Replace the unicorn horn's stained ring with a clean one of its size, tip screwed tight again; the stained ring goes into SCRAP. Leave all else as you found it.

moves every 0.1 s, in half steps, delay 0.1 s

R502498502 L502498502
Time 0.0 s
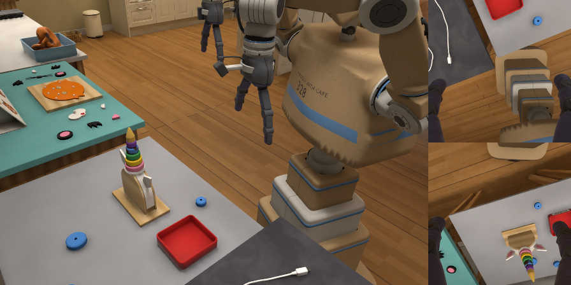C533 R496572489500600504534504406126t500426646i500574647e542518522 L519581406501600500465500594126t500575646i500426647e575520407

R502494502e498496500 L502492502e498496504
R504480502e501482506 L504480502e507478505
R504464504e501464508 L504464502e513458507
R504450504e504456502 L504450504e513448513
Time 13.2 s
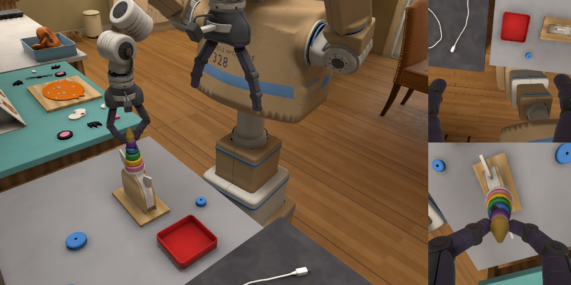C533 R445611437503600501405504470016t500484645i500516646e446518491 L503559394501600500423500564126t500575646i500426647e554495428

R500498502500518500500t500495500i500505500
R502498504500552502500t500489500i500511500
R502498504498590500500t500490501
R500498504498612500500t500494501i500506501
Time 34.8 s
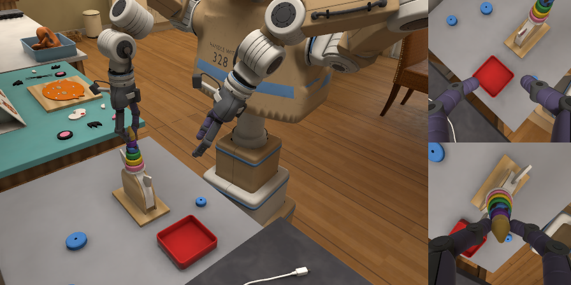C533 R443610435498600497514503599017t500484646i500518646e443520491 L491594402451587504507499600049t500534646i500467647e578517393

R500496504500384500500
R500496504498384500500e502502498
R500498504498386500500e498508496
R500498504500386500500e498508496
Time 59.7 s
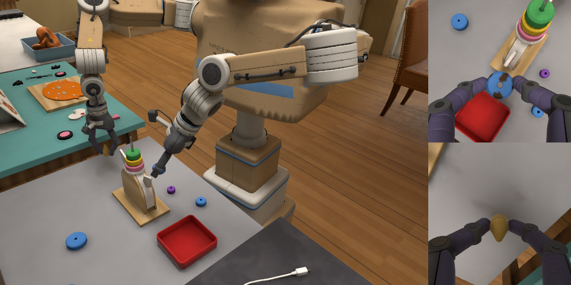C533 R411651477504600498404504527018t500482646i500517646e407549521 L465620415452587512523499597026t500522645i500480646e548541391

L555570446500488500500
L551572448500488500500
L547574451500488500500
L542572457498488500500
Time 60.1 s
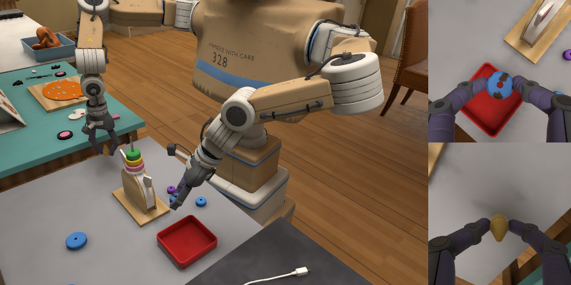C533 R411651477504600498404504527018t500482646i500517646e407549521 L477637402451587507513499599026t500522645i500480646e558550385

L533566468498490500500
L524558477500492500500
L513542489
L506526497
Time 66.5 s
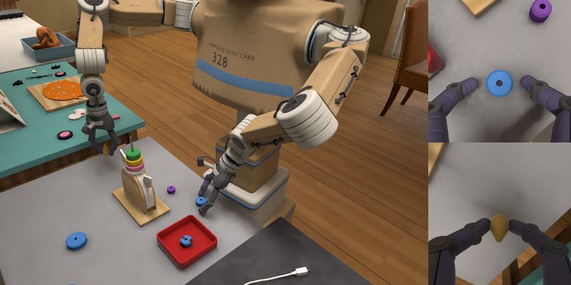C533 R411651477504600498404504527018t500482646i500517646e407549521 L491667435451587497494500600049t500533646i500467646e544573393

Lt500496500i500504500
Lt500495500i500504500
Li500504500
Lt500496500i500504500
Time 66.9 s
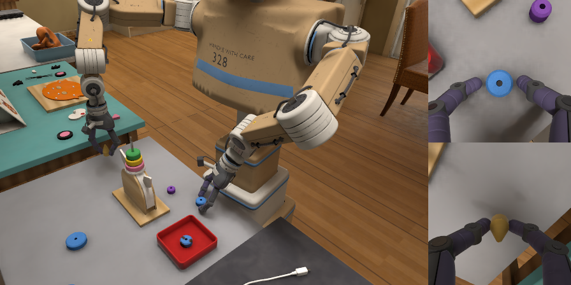C533 R411651477504600498404504527018t500482646i500517646e407549521 L491667435451587497494500600039t500528646i500471646e544573393

Lt500496500i500504500
Lt500496500i500504500
Lt500496500i500504500
Lt500501500i500500501
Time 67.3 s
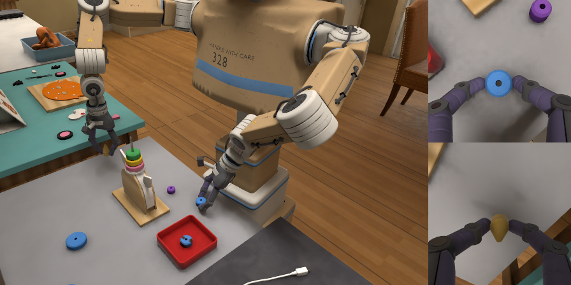C533 R411651477504600498404504527018t500482646i500517646e407549521 L491667435451587497494500600030t500523646i500476646e544573393

Lt500495499i500508498
Lt500489496i500517494
Lt500485494i500522491
L502496500i500521492
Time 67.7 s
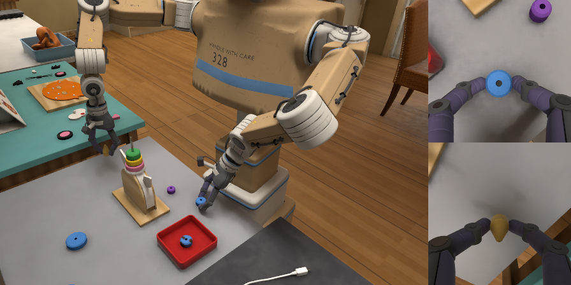C533 R411651477504600498404504527018t500482646i500517646e407549521 L491667435451587497494500600026t500521646i500478646e544573393

L502482502t500485495i500522492
L502468502
L502462502
L502466502
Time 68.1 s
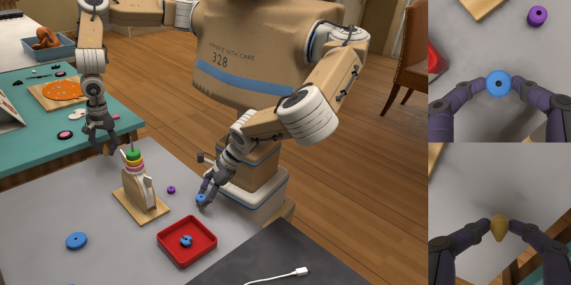C533 R411651477504600498404504527018t500482646i500517646e407549521 L491663435451587498494500600026t500521645i500478646e544571393

L500478502
hold
L502496500
hold
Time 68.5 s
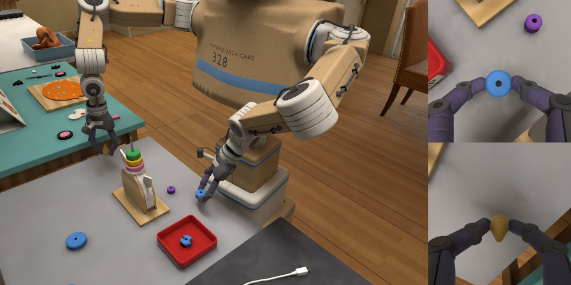C533 R411651477504600498404504527018t500482646i500517646e407549521 L491660435451587498494500600026t500521645i500478646e543567393

L502494500
L496482500500504500500
L488462501500506500500
L472438501500510500500
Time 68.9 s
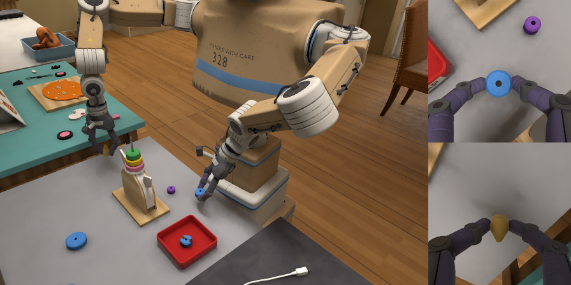C533 R411651477504600498404504527018t500482646i500517646e407549521 L490657435451587498496500600026t500521645i500478646e543566393

L458420500500514500500
L446408500500516500500
L442404500500518500500
L440404500500518500500e492426517
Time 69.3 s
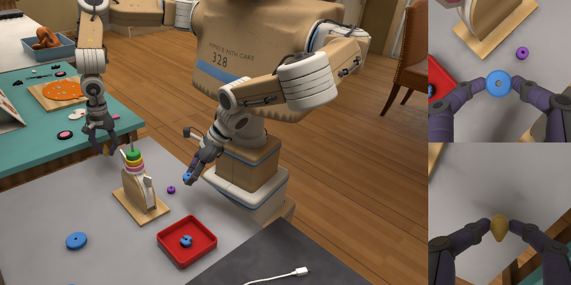C533 R411651477504600498404504527018t500482646i500517646e407549521 L480641435451587503506500600026t500521645i500478646e541553393

L438408501500516500500e490432521
L436406501500516500500
L436408503500518500500
L434412503500518500500
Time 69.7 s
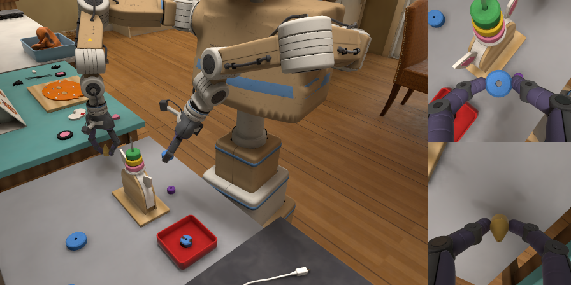C533 R411651477504600498404504527018t500482646i500517646e407549521 L467622435452587509518500598026t500520645i500478646e539538398

L432412501502518502500
L434420501502516502500
L436428499500514502500
L446460502500512500500
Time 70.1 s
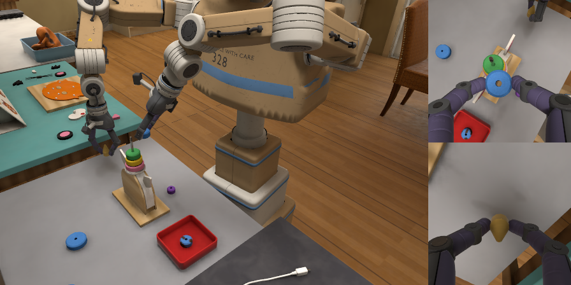C533 R411651477504600498404504527018t500482646i500517646e407549521 L452605435453587516530499595025t500520645i500478646e535530404

L460490502500510500500
L478512500500506502500
L492518501
L502512500
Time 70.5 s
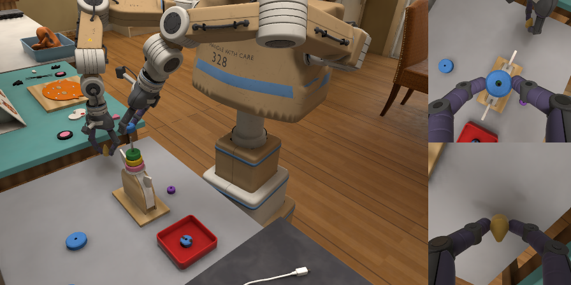C533 R411651477504600498404504527018t500482646i500517646e407549521 L444604436455587519536499593025t500520645i500478646e530530410

hold
hold
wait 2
L504498500
L506498499
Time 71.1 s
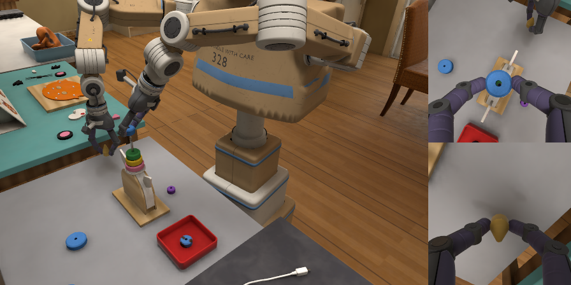C533 R411651477504600498404504527018t500482646i500517646e407549521 L444605436454587519536499593025t500520645i500478646e529531410

Ri500494498 L506498499
L506498499
hold
hold
L504502502
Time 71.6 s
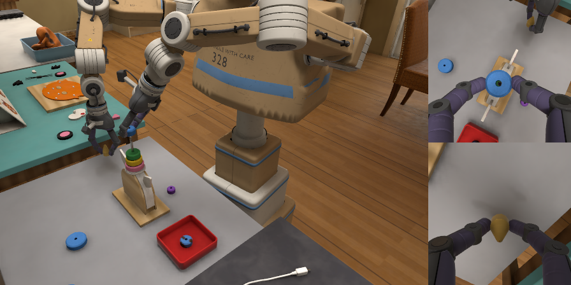C533 R411651477504600498404504527018t500482646i500517646e407549521 L444605435454587519536499593025t500520645i500478646e530531409

L504506502
L504506502
L504506502
L504506502
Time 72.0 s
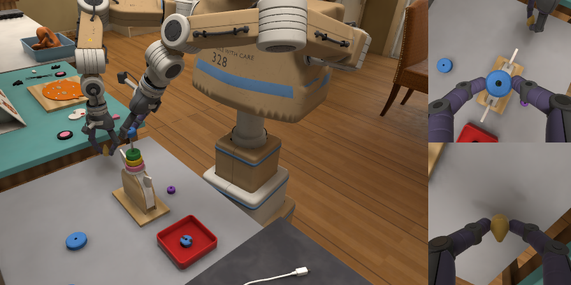C533 R411651477504600498404504527018t500483646i500517646e407549521 L444606435454587519536499593025t500520645i500478646e530532409

L502506502
L502506502
L504506502
hold
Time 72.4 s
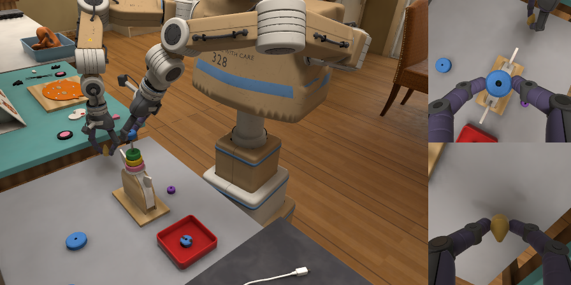C533 R411651477504600498404504527018t500483646i500517646e407549521 L444608436454587518536499593025t500520645i500478646e529533409

hold
L502498500
hold
hold
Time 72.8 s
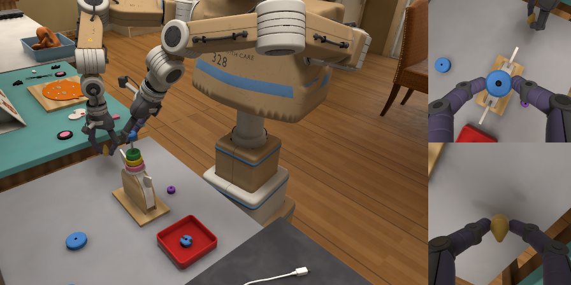C533 R411651477504600498404504527018t500483646i500517646e407549521 L444609436454587519536499593025t500520645i500478646e529533409

L504510500
L504524500
L504536502
L504538502
